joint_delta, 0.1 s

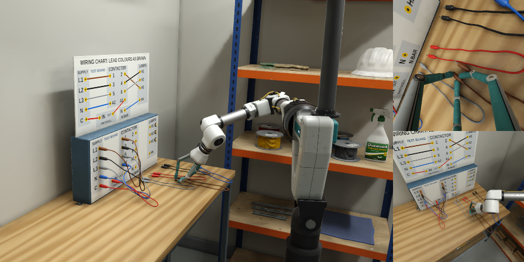R joints 82 88 -98 116 -130 53 62, 509 -459 861, 54 -18 -82, -78 25 -57, 14, tips 0 -21 200, 10 2 196, -10 1 196. Torso joints 362. Base. Camera 270 1229 1525, 10 -97 -24, -99 -11 5

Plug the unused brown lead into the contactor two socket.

R500500500500500501500486t500501499i484498494m515500495 B500500500
